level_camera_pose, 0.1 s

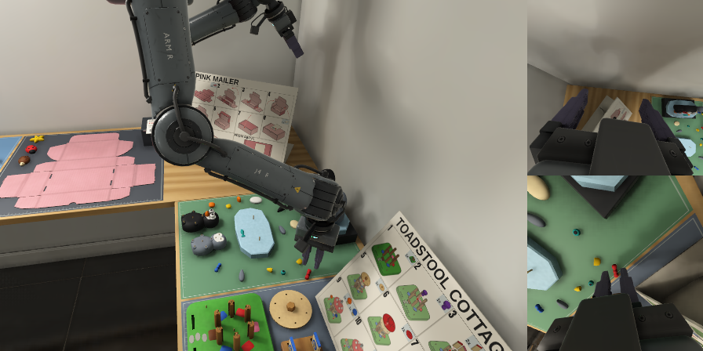R 155 683 578, 0 100 0, 93 0 -38, 20. L 123 334 1204, 55 83 9, 15 0 -99, 94. Base. Camera 1514, 3 59 81, 100 -5 0
R539671394500600500593500462020 L531583551555583509515500401094 B500500500

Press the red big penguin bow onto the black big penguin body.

R538676395500600500593500463020
